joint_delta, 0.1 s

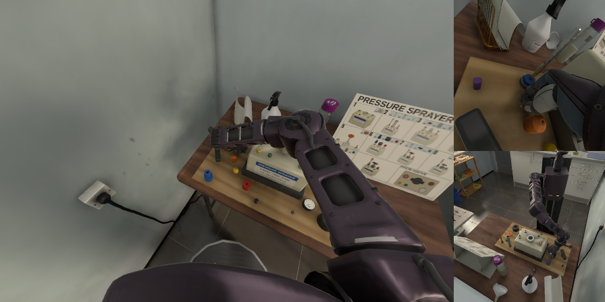R joints 83 -2 -123 71 60 -78 143, 552 20 38, 11 8 -99, 61 -79 0, 6, tips 13 28 105, 21 45 106, 6 48 106, -8 34 55, -18 33 50. Torso joints 644. Base. Camera 124 8 607, 59 7 -80, 12 -99 0

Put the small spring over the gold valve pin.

R500500500500500500500494t501513496i498497498m500498498r500500498l501500498
